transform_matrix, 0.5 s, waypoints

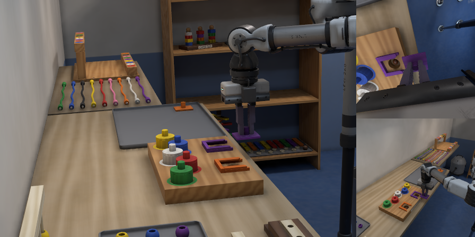R 552 195 75, 0 1 -100, -100 0 0, 15. Base. Camera 920 1574 481, -14 -96 -25, -99 15 -5
matrix: 0.002 -1.000 -0.003 0.552 -1.000 -0.002 0.008 0.195 -0.008 0.003 -1.000 0.075; gripper: 0.015
base: 0.000 0.000 0.000

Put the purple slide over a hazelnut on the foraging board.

matrix: 0.002 -1.000 -0.003 0.560 -1.000 -0.002 0.008 0.196 -0.008 0.003 -1.000 0.053; gripper: 0.007
